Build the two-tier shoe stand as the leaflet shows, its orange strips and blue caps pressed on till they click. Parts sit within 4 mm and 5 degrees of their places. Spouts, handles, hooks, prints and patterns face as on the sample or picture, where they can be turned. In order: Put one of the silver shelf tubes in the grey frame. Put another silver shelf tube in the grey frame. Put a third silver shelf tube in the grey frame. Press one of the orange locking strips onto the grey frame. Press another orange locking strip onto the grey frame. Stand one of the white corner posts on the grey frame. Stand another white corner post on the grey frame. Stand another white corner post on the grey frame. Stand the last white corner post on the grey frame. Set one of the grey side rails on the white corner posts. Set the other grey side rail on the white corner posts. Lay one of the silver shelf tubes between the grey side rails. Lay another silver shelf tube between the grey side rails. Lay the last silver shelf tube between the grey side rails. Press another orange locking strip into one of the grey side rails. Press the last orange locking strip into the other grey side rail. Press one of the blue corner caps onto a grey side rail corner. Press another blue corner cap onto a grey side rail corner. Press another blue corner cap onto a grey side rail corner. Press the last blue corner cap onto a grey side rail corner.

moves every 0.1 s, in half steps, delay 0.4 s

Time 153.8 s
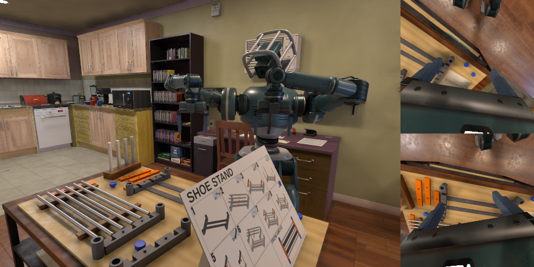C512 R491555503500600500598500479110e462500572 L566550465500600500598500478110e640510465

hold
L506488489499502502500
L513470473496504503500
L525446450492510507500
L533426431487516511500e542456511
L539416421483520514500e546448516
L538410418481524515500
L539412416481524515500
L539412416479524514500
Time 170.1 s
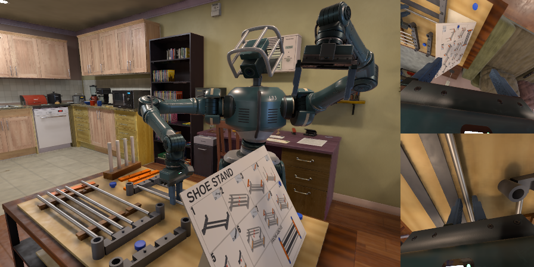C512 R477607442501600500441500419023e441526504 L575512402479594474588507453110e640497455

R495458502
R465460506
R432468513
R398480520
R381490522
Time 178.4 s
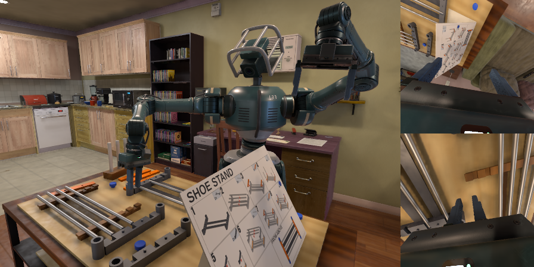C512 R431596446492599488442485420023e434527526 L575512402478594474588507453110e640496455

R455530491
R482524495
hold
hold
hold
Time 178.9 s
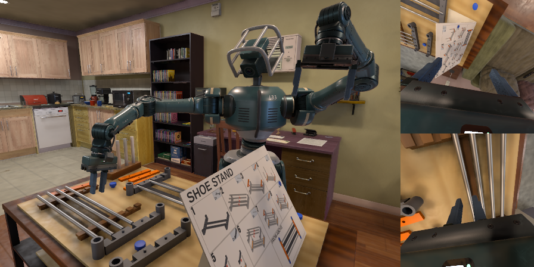C512 R405600442488598484443480420023e436527519 L575512402479594474588507453110e640496455

hold
hold
R498512499
R497526496
R496532495
R497530494
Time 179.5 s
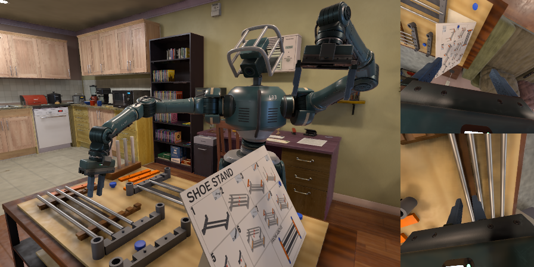C512 R404601441488598483443479420023e436528518 L575512402479594474588507453110e640496455

R497522496
R499514497
hold
hold
hold
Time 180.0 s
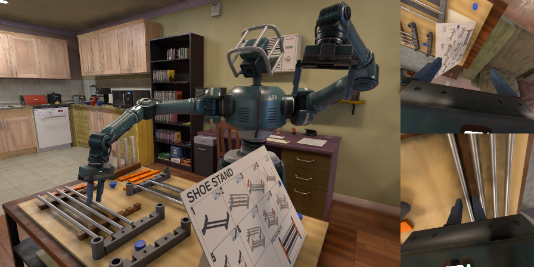C512 R403608440488598484443480420023e437530515 L575512402479594474588507453110e640496455

R499500502500500500477
hold
R500500500
hold
hold
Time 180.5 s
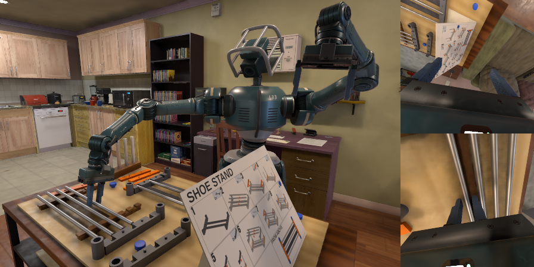C512 R403608440488598483443479420018e437530515 L575512402479594474588507453110e640496455

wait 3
R500474500
R504450500
R534442500500498500500
R567456502500494500500
R597468503500490500500
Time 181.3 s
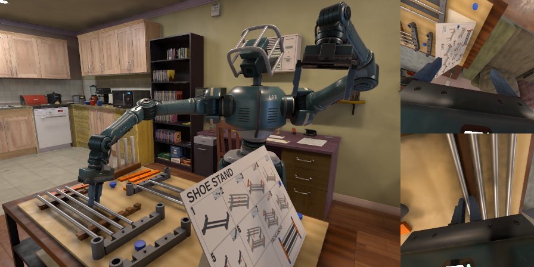C512 R403608440488598484443480420011e437530515 L575512402479594474588507453110e640496455

R616476504501488498500
R623482504501486498500
R624482502501484498500
R623484504501484498500e502490496
R625484505501482498500e504486484
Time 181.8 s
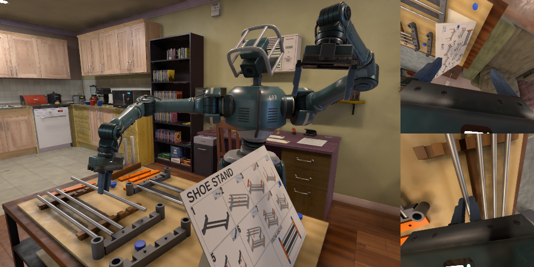C512 R419597440488598483447479418011e435526523 L575512402479594474588507453110e640496455

R628484504501482498500
R628486504501482498500
R623486504500482500500
R623486504500480500500
R623486504501480498500e519484444
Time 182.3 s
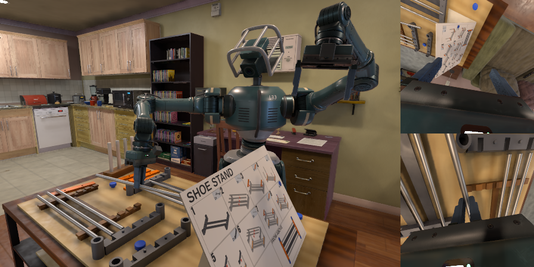C512 R451592442491598481460480411011e435524522 L575512402479594474588507453110e640496455

R625486505501482498500e527478435
R625488505500484500500e532478429
R625488505500484500500e543480421
R623488504499484497500
R624488502499486497500
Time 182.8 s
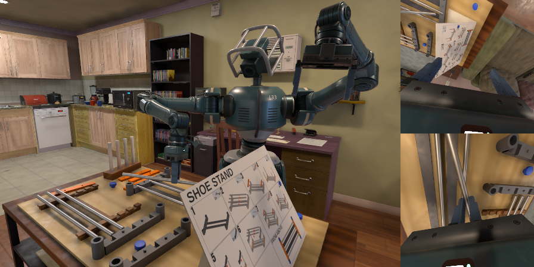C512 R483588443495598481475480405011e439521509 L575512402479594474588507453110e640496455

R622494503500488500500
R613500505500492500500
R582512504
R546524503e533504468
R516518500
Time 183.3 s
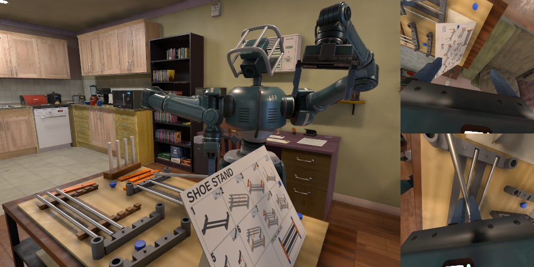C512 R515585444497598480488480403011e453517488 L575512402479594474588507453110e640496455

R504508500500498500500
R500500500
hold
B500500499
B500502492
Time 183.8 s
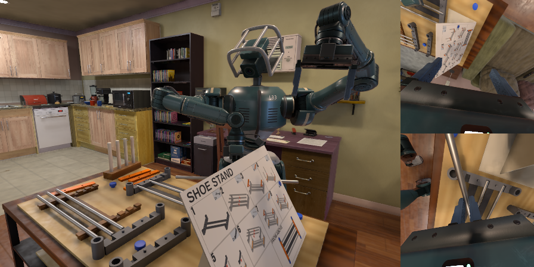C512 R530589445498598480490479403011e462517479 L575512402479594474588507453110e640496455

B501504480
B502506465
B503508451
B504510440
R500500500 B505512431
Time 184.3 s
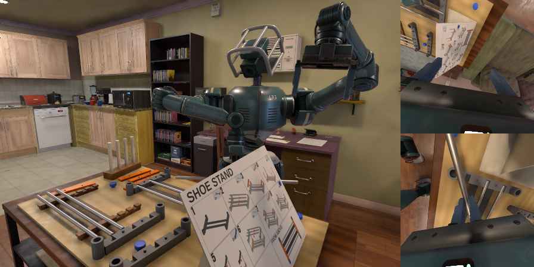C512 R529589446498598480489480403011e461517482 L574512402478594474587507452110e638496453

B505513426
B505513424
B505513423
B505512428
B504511436
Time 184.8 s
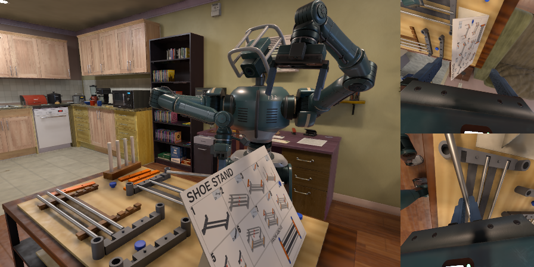C512 R515589453494598481470480407011e455517504 L549512401474594479576507435110e622496437

B503509445
B502507457
B502505471
B501503487
hold
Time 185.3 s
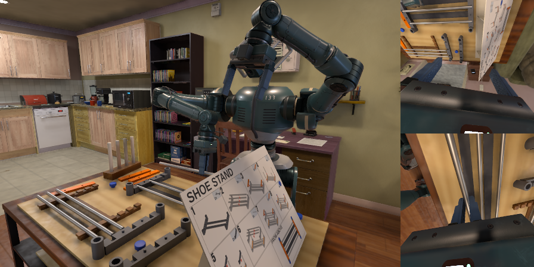C512 R499589466489598483447480417011e454517530 L519512407469594487557507418110e600496424

hold
hold
hold
hold
R502526496
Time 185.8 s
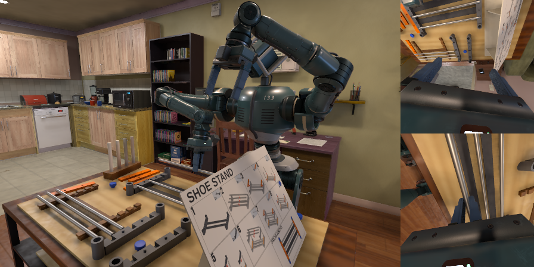C512 R495589470488598484442480421011e455517535 L512512410468594489551507414110e595496422

R503554495500498500500
R504564493
R503552495
R504530497
hold
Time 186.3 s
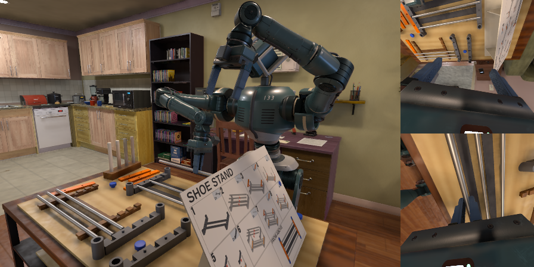C512 R496594470488598484442480421011e455520533 L512512410468594489551507414110e595496422

R500500500
R500500500500498500500
hold
R500500500500500500500
hold
R500508500
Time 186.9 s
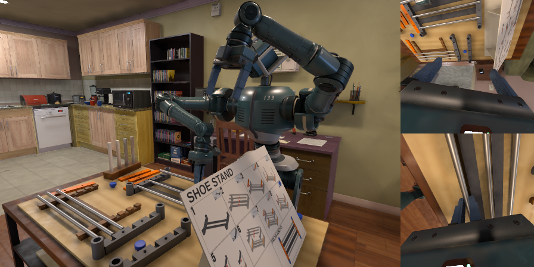C512 R496601469488598484443480421011e455524531 L512512410468594489551507414110e595496422

R500518500
R500526500
R500526500
R500522500
R500514500
R500506500
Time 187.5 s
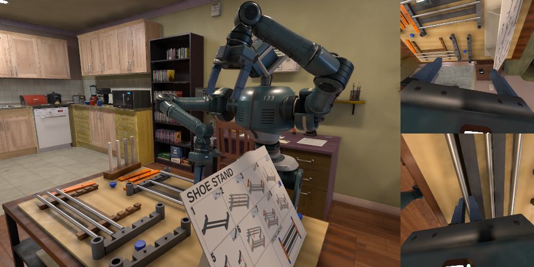C512 R496604469488598484443480420011e456526531 L512512410468594489551507414110e595496422

hold
hold
R500500500500500500512
hold
hold
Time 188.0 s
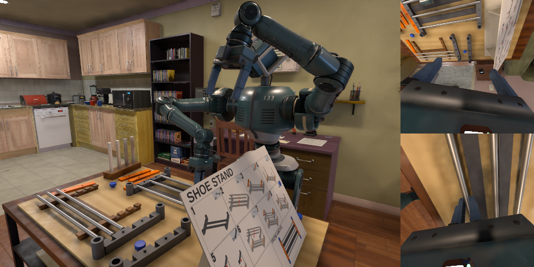C512 R496608469488598483443480420011e456528531 L512512410468594489551507414110e595496422

hold
hold
R502488501
R504474505500500500509
R505464507
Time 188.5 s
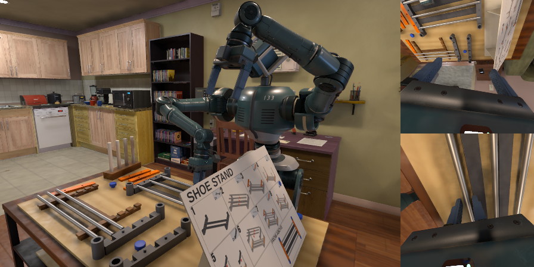C512 R496608469488598483443480420023e456528531 L512512410468594489551507414110e595496422

R500460509500498500500e499472511
R473462515504484502500
R445468522507468504500
R421480528511452504500
R411494529514442503500
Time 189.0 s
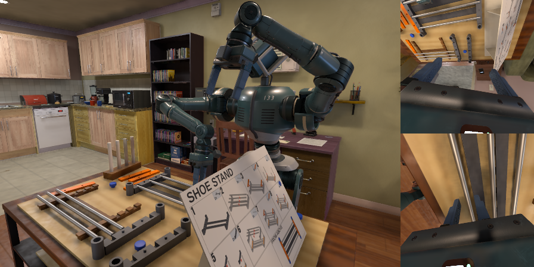C512 R497601470488598483443480420032e455524532 L512512410468594489551507414110e595497422

R409500528514434503500e487494561
R415500526512432502500e491492554
R419500524512432502500
R422504526512432502500
R420502525511430501500
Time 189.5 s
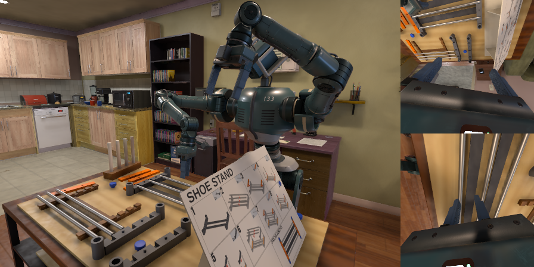C512 R478597477492599488482487403032e451520548 L512512410468594489551507414110e595497423

R419502527510430499500
R418502526510432499500
R413504525510434499500
R407510529508438498500
R409516530505446498500
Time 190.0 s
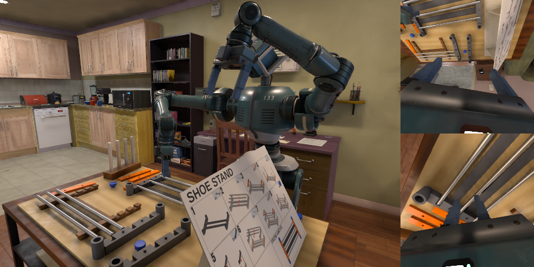C512 R457597483497600494542496409032e450521558 L512512410468594489551507414110e595496422

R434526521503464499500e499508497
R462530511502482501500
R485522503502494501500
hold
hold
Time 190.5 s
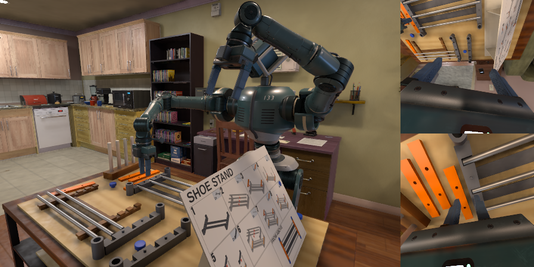C512 R435601490500600500579500439032e450524560 L512512410468594489551507414110e595496422

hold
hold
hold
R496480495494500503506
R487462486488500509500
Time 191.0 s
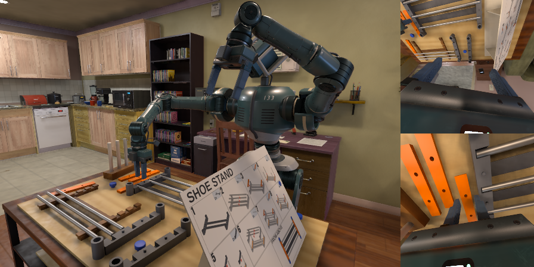C512 R434604490500600501581500441032e450525559 L512512410468594489551507414110e595496422

R467470464479500518500
R449494447473500520500
R459520457478500515500
R479532480485500510500
R496524495
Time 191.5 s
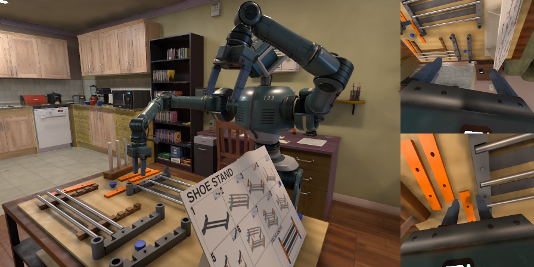C512 R430598487493599492581501441038e450523561 L512512410468594489551507414110e595496422

R500510500
hold
hold
R485484485
R472472471
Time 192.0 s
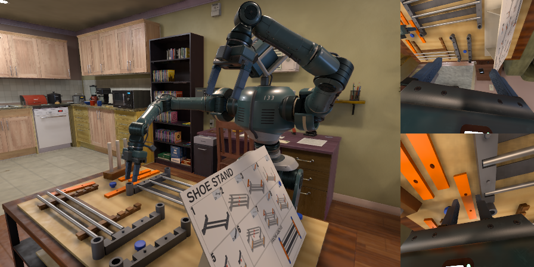C512 R425603481486597481581500441038e450526561 L512512410468594489551507414110e595496422

R473490469
R485520482
R494524494
hold
hold
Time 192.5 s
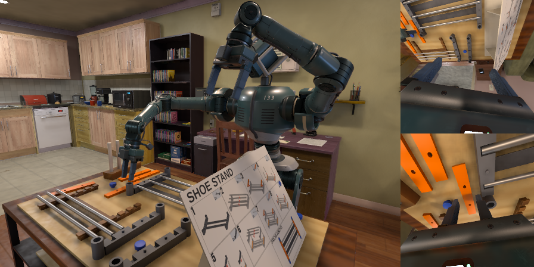C512 R421600476486597481581500441038e450526556 L512512410468594489551507414110e595496422

R500500500
R500502500
R498514499
R496524495
R494528494
R497526494
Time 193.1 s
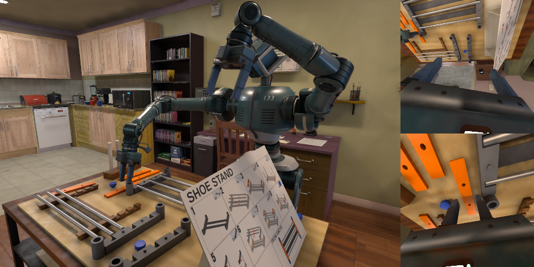C512 R420603476486597481581500441038e450527554 L512512410468594489551507414110e595496422

R497520496
R499512497
R498506499
hold
R500500500
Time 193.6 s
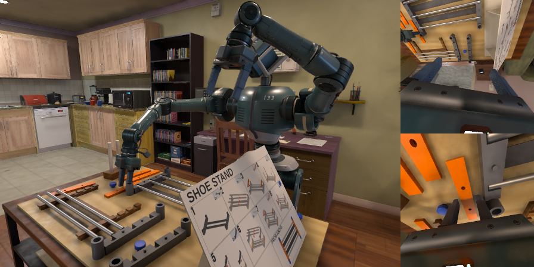C512 R419609475486597481581500441038e450530552 L512512410468594489551507414110e595496422

R501498498500500500462
hold
R500500500
hold
hold
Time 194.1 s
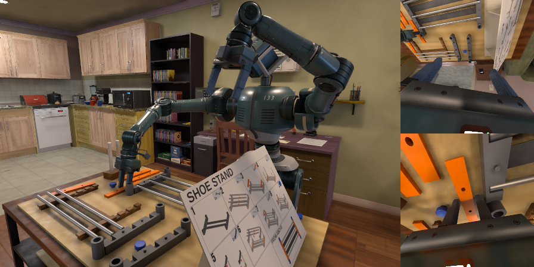C512 R419610474486597481581500441035e450531551 L512512410468594489551507414110e595496422

hold
R500484500
R500464500e499478506
R502446501
R511440506
R548444521
R582452538
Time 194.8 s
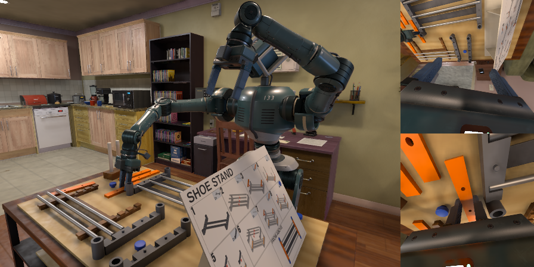C512 R419608474486597481581500441026e450529552 L512512410468594489551507414110e595496422

R605474550
R605494550501498498500
R574518536
R540532519
R517526507
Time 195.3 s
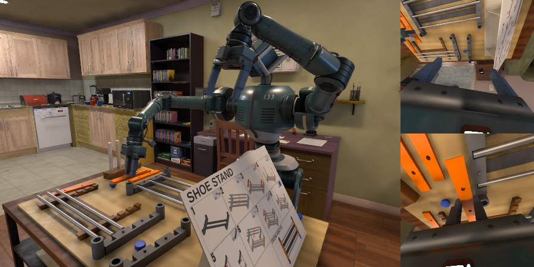C512 R431595480485597480581500441026e450522564 L512512410468594489551507414110e595496422

hold
hold
R500500500
R500502500
R500510500e500498496
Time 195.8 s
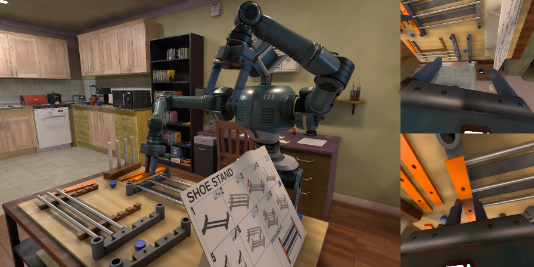C512 R444599486486597481581500442026e450524569 L512512410468594489551507414110e595496422

R500516500e500496496
R498520499
R498520499
R499528502
R500534500
R502540501500500500500
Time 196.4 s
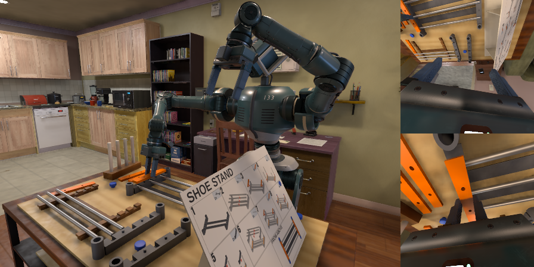C512 R445601486486597481581500442026e450524568 L512512410468594489551507414110e595496422

R501548503
R501550503
R501546503
R501522503
R502500501
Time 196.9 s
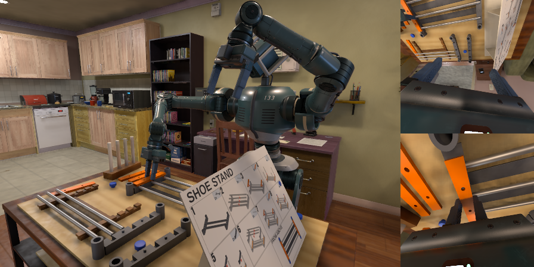C512 R444603486485597480581500442026e450525567 L512511411468594489551507414110e595496422

R502494501
hold
hold
R500494500
hold
